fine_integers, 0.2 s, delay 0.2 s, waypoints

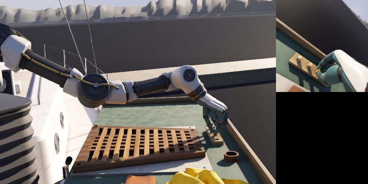R 512 -680 39, 0 0 -100, 62 -79 0, 1, tips 15 38 124, 24 57 125, 6 51 125, -10 41 58, -21 40 53. Base. Camera -566 -1253 448, 74 64 -21, 64 -77 -5
51168,-67983,3883,29684,10262,-56,143,1485,3756,12390,2382,5701,12530,592,5097,12455,-965,4060,5828,-2113,3983,5292,0,0,0

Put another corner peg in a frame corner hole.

50517,-68110,6128,29684,10262,-56,0,1593,4547,12182,2237,5072,12298,642,4907,12336,-965,4184,5592,-2083,4022,5244,-11,20,0
